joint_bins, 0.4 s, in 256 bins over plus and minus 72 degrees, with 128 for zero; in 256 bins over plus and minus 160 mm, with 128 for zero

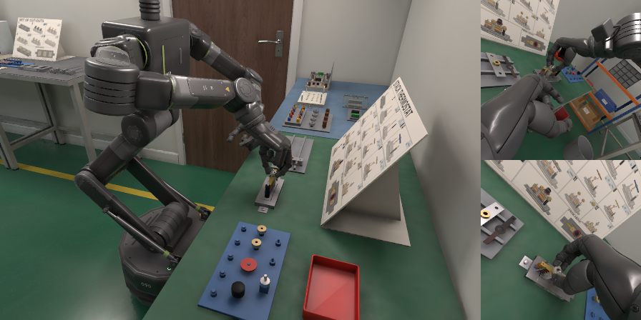R joints 100 57 -108 114 47 -66 69, 511 -268 59, 2 -14 -99, 100 -2 2, 11, tips 15 32 124, 24 58 125, 6 59 125, -10 41 59, -22 41 53. L joints 54 27 -81 104 75 -9 60, 368 -153 69, -42 -88 -21, -90 43 0, 19, tips 15 -23 125, 15 -71 125, 6 -44 74, -10 -40 66, -21 -39 60. Torso joints 254. Base. Camera 628 -962 491, -25 83 -50, 95 30 1

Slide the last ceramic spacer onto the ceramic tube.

127 129 128 127 129 130 127 0 128 128 128 128 128 128 128 128 128 128 128 128 128 128 128 128 128 128 128 128 128 128 52 128 128 128 128 128 128 128 128 128 128 128 128 128 128 128 128 128 128 128
